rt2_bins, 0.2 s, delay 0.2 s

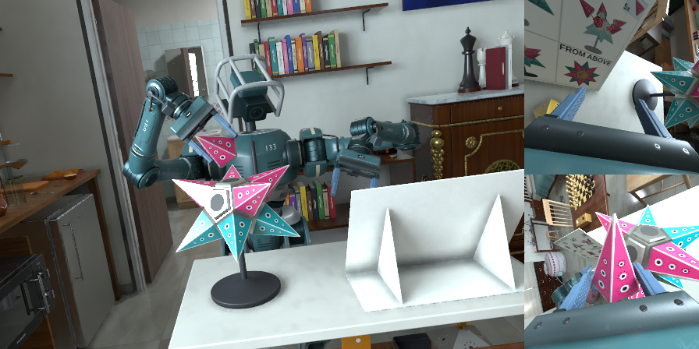R 544 -70 375, 27 63 -73, 13 -77 -62, 75. L 505 248 198, 57 -35 -75, -8 -93 37, 89. Base. Camera 1589 21 512, -98 0 -21, 2 99 -12

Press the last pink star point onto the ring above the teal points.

0 159 118 103 128 129 128 103 106 155 113 142 120 127 49 128 128 128
